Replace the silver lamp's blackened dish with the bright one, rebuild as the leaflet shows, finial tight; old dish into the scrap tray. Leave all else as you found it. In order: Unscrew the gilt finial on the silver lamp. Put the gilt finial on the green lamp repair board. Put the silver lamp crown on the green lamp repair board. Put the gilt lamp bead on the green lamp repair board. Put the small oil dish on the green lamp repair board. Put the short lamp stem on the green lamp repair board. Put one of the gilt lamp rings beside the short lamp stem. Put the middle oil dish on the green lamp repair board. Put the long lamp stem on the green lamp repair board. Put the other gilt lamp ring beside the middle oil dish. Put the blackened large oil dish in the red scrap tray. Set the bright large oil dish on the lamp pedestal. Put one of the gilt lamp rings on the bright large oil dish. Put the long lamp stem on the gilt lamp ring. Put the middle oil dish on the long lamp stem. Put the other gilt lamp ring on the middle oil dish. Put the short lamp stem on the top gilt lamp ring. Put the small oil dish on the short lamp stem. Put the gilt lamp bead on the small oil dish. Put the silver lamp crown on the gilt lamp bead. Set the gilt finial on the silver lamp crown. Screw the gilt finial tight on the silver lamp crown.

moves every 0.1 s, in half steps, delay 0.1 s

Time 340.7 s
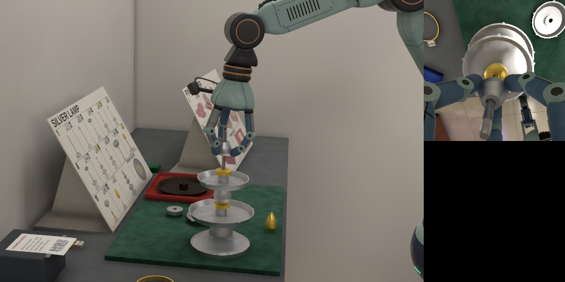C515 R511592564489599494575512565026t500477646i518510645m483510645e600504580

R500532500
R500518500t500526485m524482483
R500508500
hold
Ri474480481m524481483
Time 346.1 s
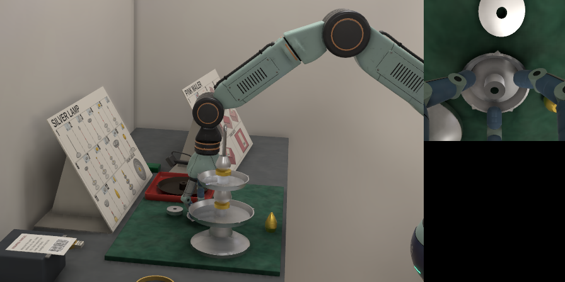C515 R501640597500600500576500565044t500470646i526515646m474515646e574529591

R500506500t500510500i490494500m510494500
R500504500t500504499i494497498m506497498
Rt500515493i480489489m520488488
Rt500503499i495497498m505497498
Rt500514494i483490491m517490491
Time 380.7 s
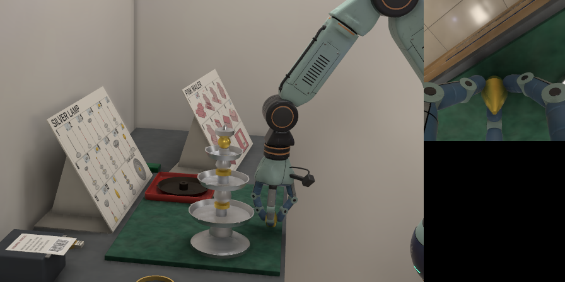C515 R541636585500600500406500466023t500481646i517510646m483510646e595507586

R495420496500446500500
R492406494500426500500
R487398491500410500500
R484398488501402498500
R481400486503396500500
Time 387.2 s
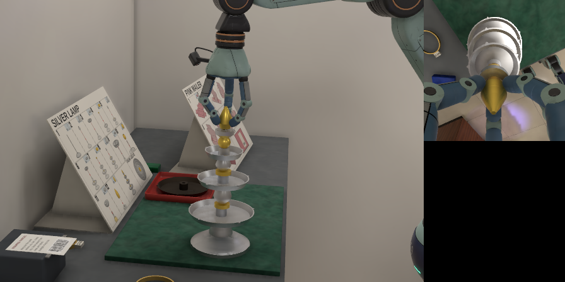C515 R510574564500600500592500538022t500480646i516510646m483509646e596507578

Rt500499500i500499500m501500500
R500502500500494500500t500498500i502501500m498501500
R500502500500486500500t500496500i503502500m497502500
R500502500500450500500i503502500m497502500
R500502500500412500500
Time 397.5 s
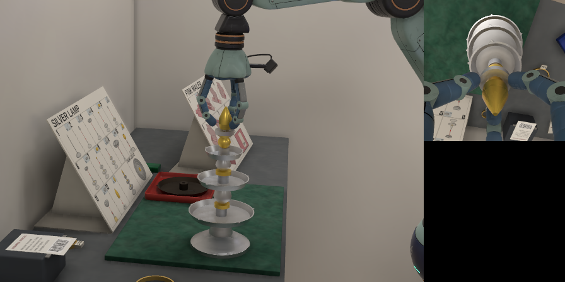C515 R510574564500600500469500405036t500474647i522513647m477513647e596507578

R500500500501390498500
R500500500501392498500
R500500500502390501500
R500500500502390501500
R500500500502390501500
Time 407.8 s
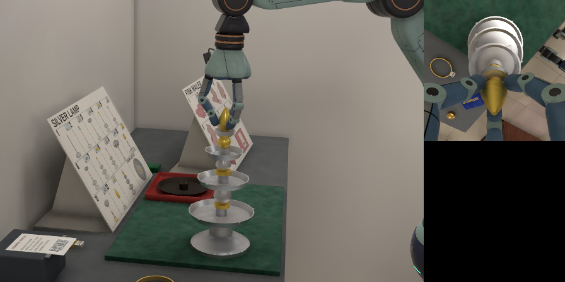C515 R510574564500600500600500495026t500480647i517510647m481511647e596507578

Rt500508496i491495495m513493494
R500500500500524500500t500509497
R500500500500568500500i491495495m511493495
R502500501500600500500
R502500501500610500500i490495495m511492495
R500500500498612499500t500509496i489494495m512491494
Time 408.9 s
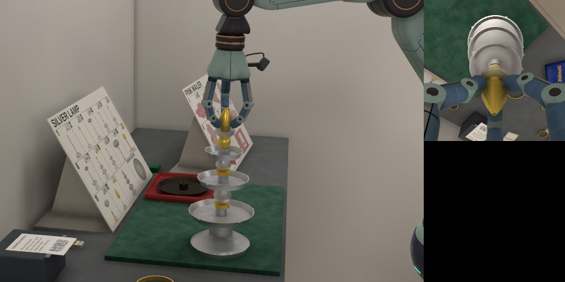C515 R510575564500600501494501400022t500481646i517510646m483510647e596507578

R500500500497612500500
R500500500498610499500
R499500502498610499500
R500500500499612502500
R500500500499612502500
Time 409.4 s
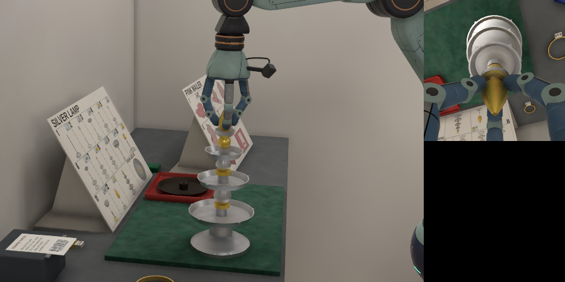C515 R510575563500600500410500455022t500481646i517510646m484510647e596507578

R499500502497610500500
R499500502497610500500
R500500500497610500500
R500500500500612500500i486494493m512489493
R499500502500612500500
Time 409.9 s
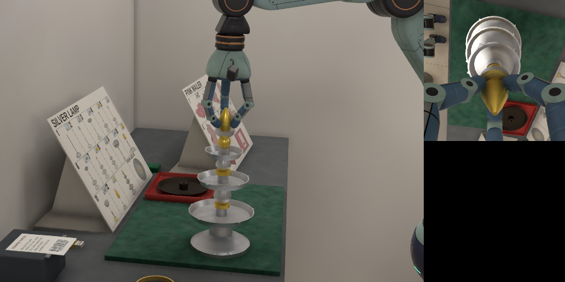C515 R510575563500600500416500554022t500481646i517510646m484510647e596507578

R499500502499612502500
R500500503499612502500
R502500501497610500500
R500500500497610500500
R500500500500612500500
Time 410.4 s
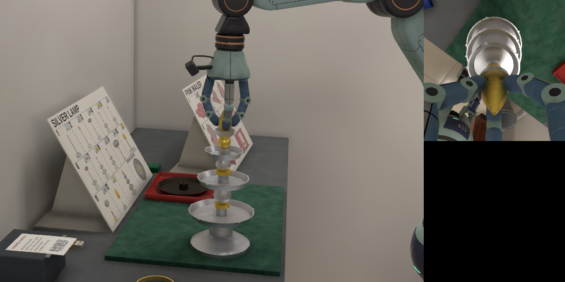C515 R510575563500600500505500600022t500481646i517510646m483509647e596507578

R500500500500612500500
R500500500500610500500
R502500501500610500500
R502500501499586502500
R500500500499542502500
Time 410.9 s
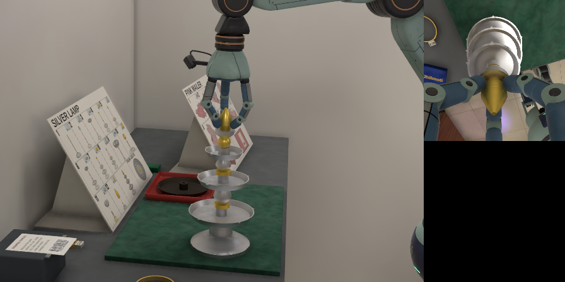C515 R510575563500600500588500548022t500481646i517510646m483509647e596507578

hold
hold
R500500500501498498500t500508496i490495495m510493495
R500500500501496498500t500503499i497498499m503497499
R500500500500494500500t500499500i501501500m499501500
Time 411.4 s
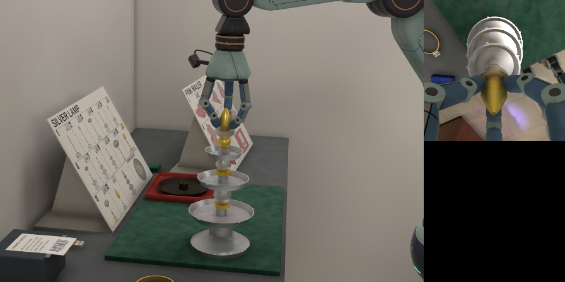C515 R510575563500600500592500539023t500481646i517510646m483509647e596507578

R500500500500488500500t500497500i503502500m497502500
R500500500500450500500t500495500i504502500m496502500
R500500500502408501500t500495500i505502500m495503500
R502500501502388501500i503501500m497502500
R500500500503384500500i502501500
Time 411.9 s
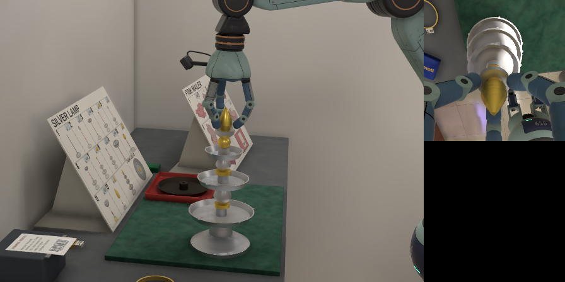C515 R510575564499600500563500578034t500475647i521512646m478512647e596507578

R500500500501382498500
R500500500500382500500
R500500500500386500500
R500500500502386501500
R500500500502384501500
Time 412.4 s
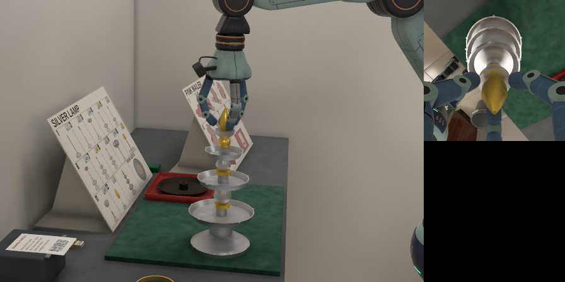C515 R510575564500600500459500591036t500474647i523513646m477513647e596507578

R500500500503386500500
R500500500503384500500
R500500500501384498500
R500500500501384498500
R499500502500386500500
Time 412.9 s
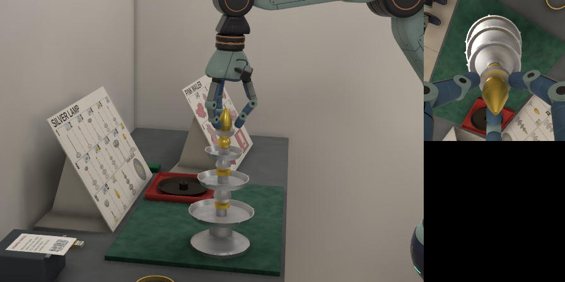C515 R510575564500600500400500507036t500474647i523513646m477513647e596507578

R500500500502384501500
R500500500502384501500
R500500500503386500500
R500500500503384500500
R500500500501382498500
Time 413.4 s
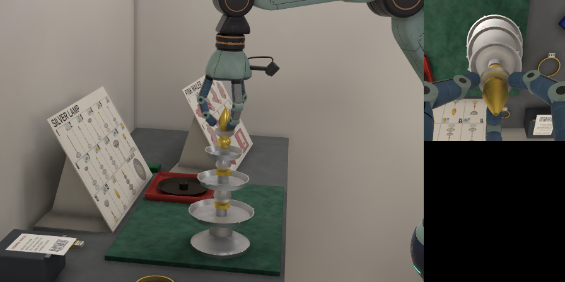C515 R510575564500600500448500415036t500474647i523513646m477513647e596506578

R500500500501382498500
R500500500502386501500
R500500500502394501500
R500500500500434500500
R500500500500476500500
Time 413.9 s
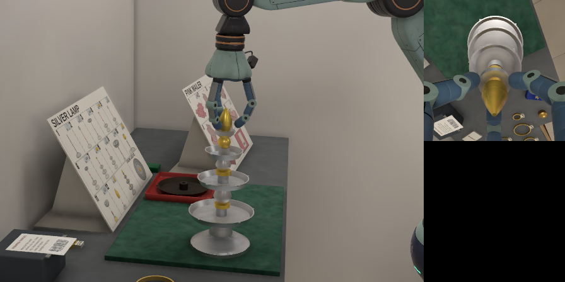C515 R510575564500600500546500411036t500474647i523513646m477513647e596507578

R500500500
hold
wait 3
R500502500
hold
hold
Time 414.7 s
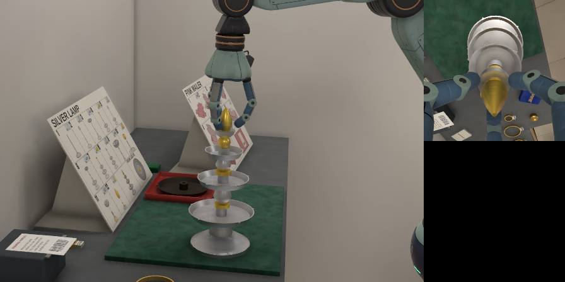C515 R510575564500600500550500413036t500474647i523513646m477513647e596507578

hold
Rt500505500i496498500m505498500
hold
Rt500505500i496498500m505497500
Rt500505500i496498500m505497500
Rt500505500i496498500m501500499
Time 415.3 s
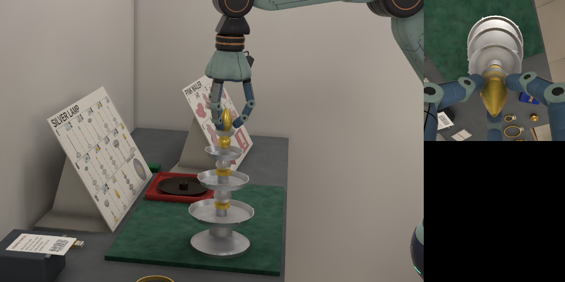C515 R510575564500600500550500413027t500479647i519511646m481511647e596507578

Rt500501500i496498500
Rt500504498i495497498m508496497
Rt500511495i487492493m517490492
Rt500515493i484490490m520488490
hold
R500502500500524500500i484491491
R500506500500566500500
R500508500498594499500
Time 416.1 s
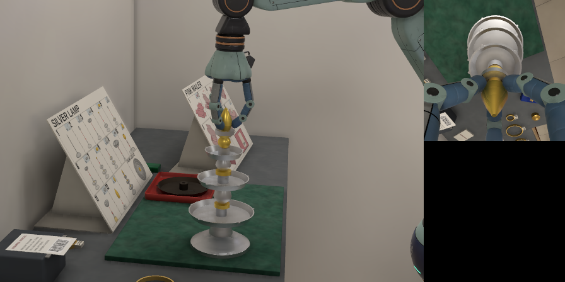C515 R510575564499600500544500410022t500481646i517509646m483510647e596507578

R500508500498598499500t500515492i481491489m519487489
R500506500498590499500t500517491i478490487m521486487
R500506500498580499500t500518490i476489485m523485485
R500506500498570499500
R500506500501560498500t500518491
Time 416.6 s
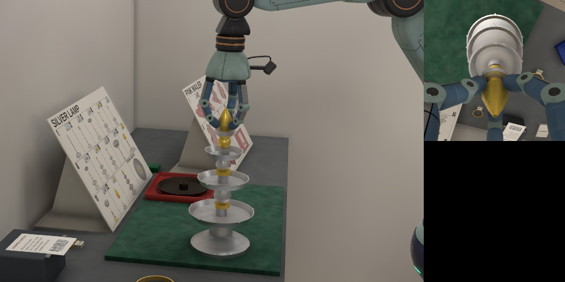C515 R510575564499600500463499407021t500482646i517509646m484510646e596506578

R498506499501550498500m523484486
R498506499498542499500
R500506500498538499500
R500506500500532500500
R498506499500528500500
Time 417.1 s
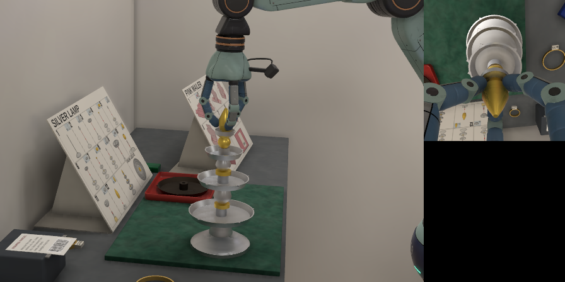C515 R510575564500600500426500433021t500482646i517509646m484510646e596507578

R498506499498524499500
R500506500498522499500i475490485m522484486
R500506500500520500500
R498506499500518500500
R497506500498518499500
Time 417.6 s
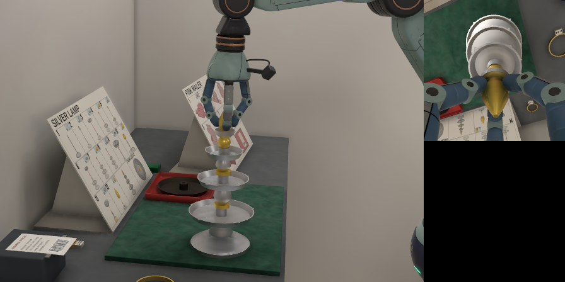C515 R510575564499600500413499451021t500482646i517509646m484510646e596506578

R497506500498518499500
R498506499500518500500
R500506500500520500500i474491485m521483486
R499506502500520500500
R497506500498518499500
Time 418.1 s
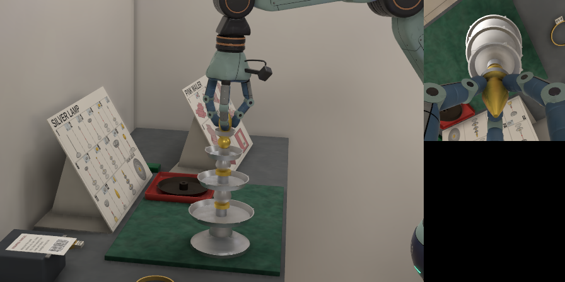C515 R510575564499600500406499466021t500482646i517509646m484510646e596506578

R497506500498518499500
R499506502500520500500
R500506500500520500500
R497506500498518499500
R497506500498518499500
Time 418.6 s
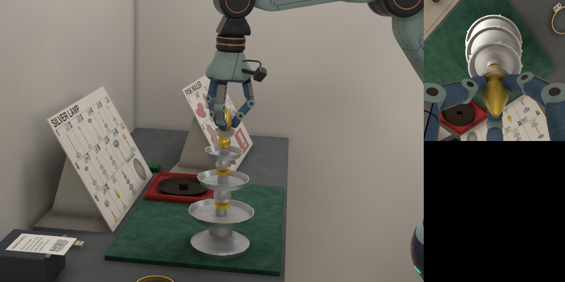C515 R510575563499600500401499484021t500482646i517509646m484510646e596506578

R499506502500518500500
R499506502500520500500
R497506500500520500500
R497506500500520500500i474492485m521482486
R499506502498518499500
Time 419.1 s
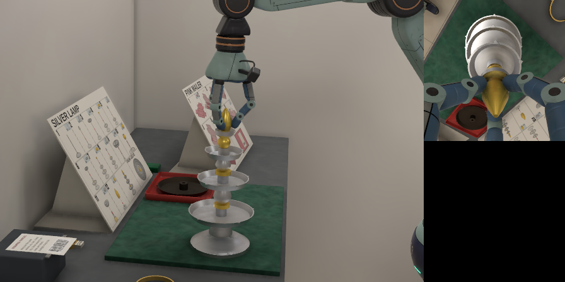C515 R510575563499600500400499501021t500482646i517509646m484510646e596507578

R499506502498518499500
R499506502500514500500
R499506502500508500500
hold
Ri473492484
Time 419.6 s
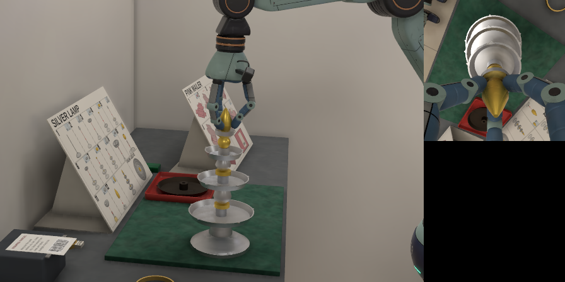C515 R510575563499600500401499514021t500482646i517509646m484510646e596507578

hold
R499506502500504500500t501522488i468489479m526479481
R499506502500512500500t501523487i467488478m527479480
R499506502500518500500i467488477
R499506502498520499500t501523487
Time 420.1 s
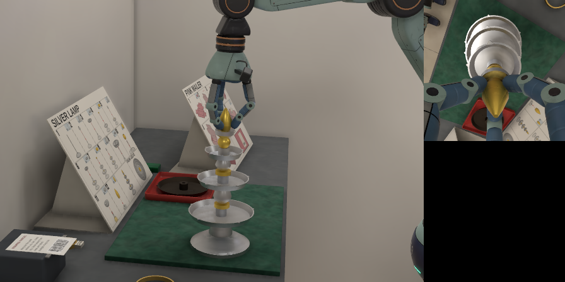C515 R510575563499600500402499520021t500482646i517509646m484510646e596506578

R499506502498518499500
R499506502500518500500
R499506502500516500500
hold
hold
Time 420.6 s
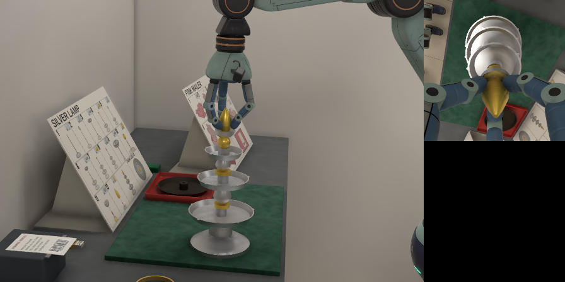C515 R510575563500600500406499534021t500482646i517509646m484510646e596507578

R499506502500510500500
R499506502500518500500
R499506502498520499500
R499506502498520499500
R499506502500522500500
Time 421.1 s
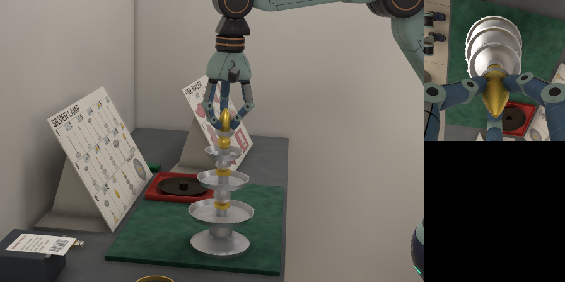C515 R510575563500600500411500545021t500482646i517509646m484510646e596507578

R499506502500522500500
R499506502500520500500
R499506502499520502500
R499506502499522502500
R499506502498522499500
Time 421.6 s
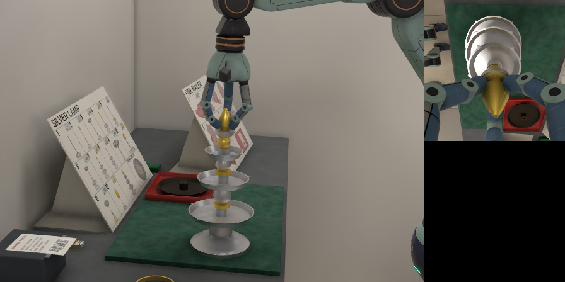C515 R510575563499600500421499561021t500482646i517509646m484510646e596507578

R499506502498522499500t501523487i466489477m527478480
R499506502500522500500
R499506502500522500500
R499506502500520500500
R499506502499520502500
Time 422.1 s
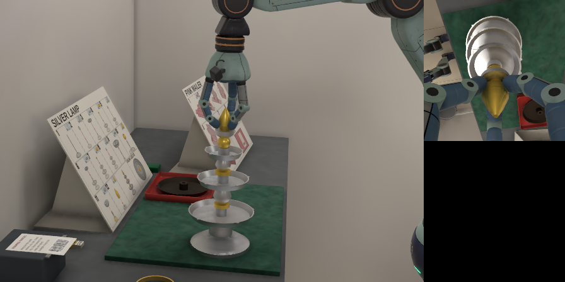C515 R510575563500600500434500575021t500482646i517509646m484510646e595507578

R499506502499520502500
R499506502500514500500
hold
hold
R500506503498510499500
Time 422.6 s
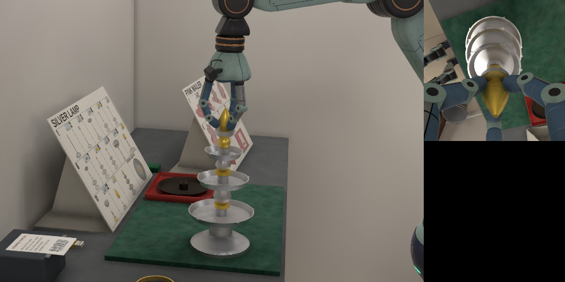C515 R510575563500600501443499582021t500482646i516509646m484510646e596507578

R499506502498518499500
R499506502500522500500
R500504503499522502500
R500506503499522502500
R499506502500520500500
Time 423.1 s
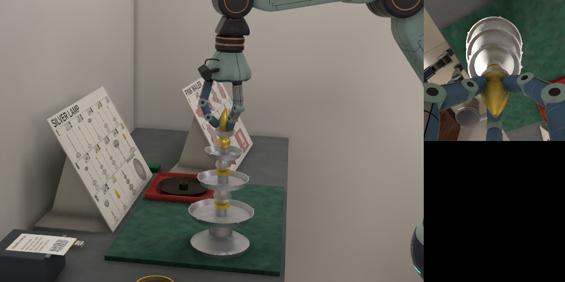C515 R510575563500600500457500590021t500482646i517509646m484510646e596507578

R499504502500520500500
R500504503500522500500
R500506503500522500500
R500506503500522500500
R500504503499522502500
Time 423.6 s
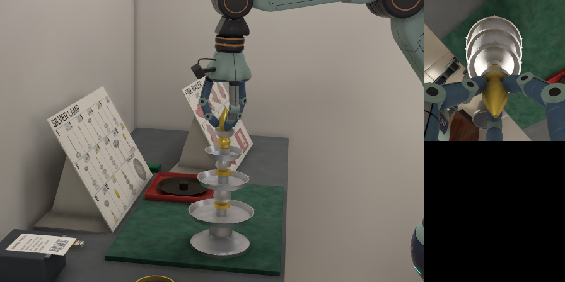C515 R510575563500600500474500597021t500482646i517509646m484510646e595507578

R500504503499522502500
R500506503500522500500t501523487i465489476
R500506503500522500500
R500504503500522500500
R500504503500520500500
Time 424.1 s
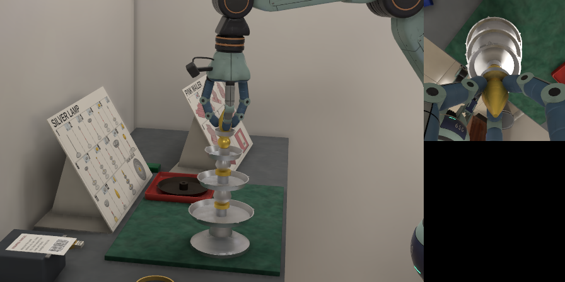C515 R510575563500600500493500600021t500482646i517509646m484510646e596507578

R500506503500512500500
hold
hold
R500504503500512500500
R500504503500520500500
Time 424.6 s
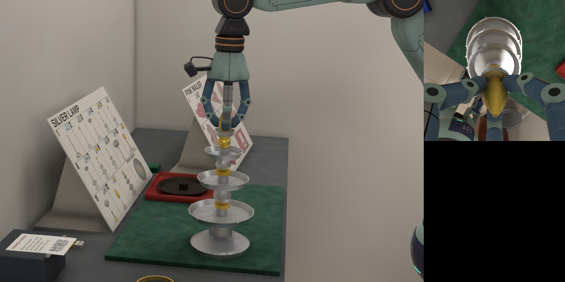C515 R510575563500600500500500600021t500482646i517509646m484510646e596507578

R500506503500522500500
R500504503500522500500
R500504503500522500500
R500506503500522500500
R500504503500522500500
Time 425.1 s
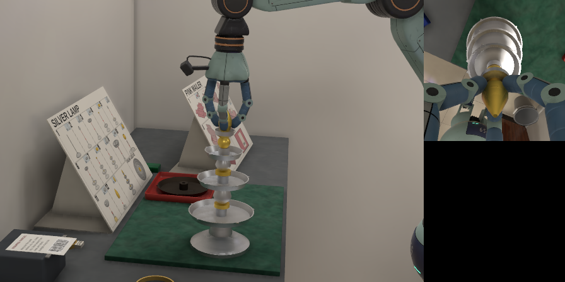C515 R510575563500600500519500598021t500482646i517509646m484510646e595507578

R500504503500522500500
R500504503500522500500
R500504503499522502500
R500504503499522502500t501523487i465490475m526478480
R502504501500522500500
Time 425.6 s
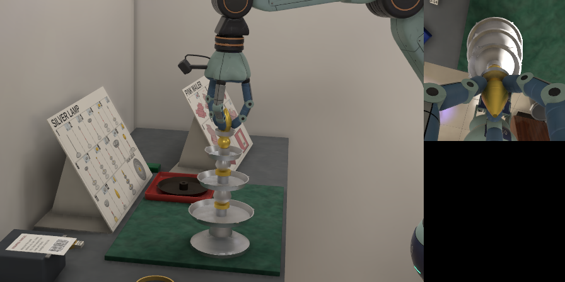C515 R510575563500600500538501593021t500482646i517509646m484510646e595507578

R502504501500522500500
R502504501500522500500
R502504501500522500500
R502504501500520500500
R502504501502514501500
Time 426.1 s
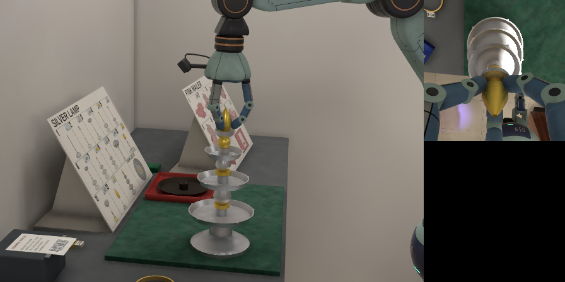C515 R510575563500600499554500584021t500482646i516509645m484509646e595507578

hold
hold
R502504501500508500500
R502504501500516500500
R502504501500520500500
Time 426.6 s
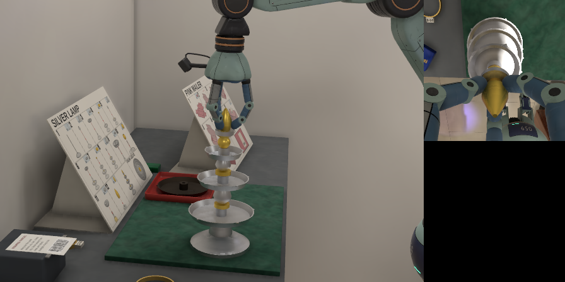C515 R510575563499600500560500580021t500482646i516509645m484510646e596507578

R502504501500522500500
R502504501500522500500
R502504501500520500500
hold
hold
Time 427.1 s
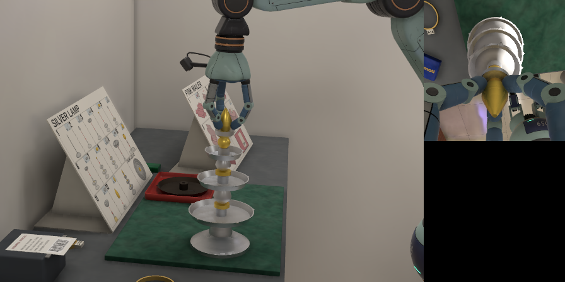C515 R510575563499600500572501569021t500482646i516509645m484510646e596507578

Rt501518491i472489482m521484487
Rt500506498i489498496m507494497
Rt500499500i501501500m499500500
Rt500497500i502502500m497501500
Rt500496500i503503500m495502500
Rt500487500i510508500m488506500
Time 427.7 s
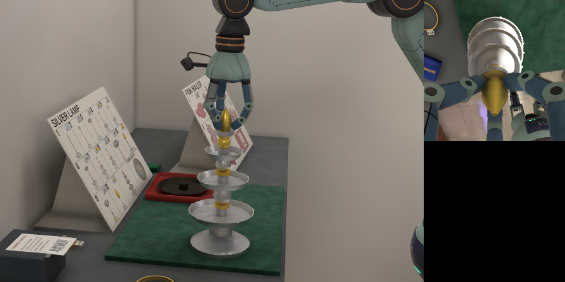C515 R510576563499600500573501568025t500480646i519509646m482511646e596507578

Rt500486500
Rt500491500i507505500m493504500
Rt500498500
hold
hold
hold
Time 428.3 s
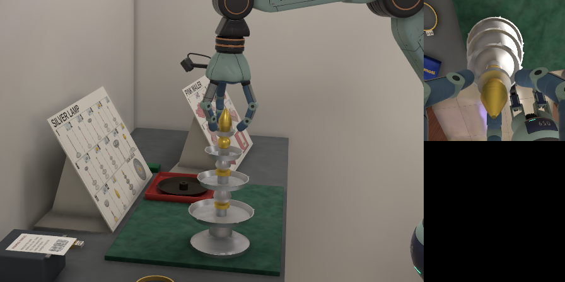C515 R510576564499600500573500568050t500467646i529517646m472516646e596507578

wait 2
R500480500t500487500i511506500m489506500
R500456500t500486500i512507500m488507500
R502430501
R505414504i505503500
R515412511
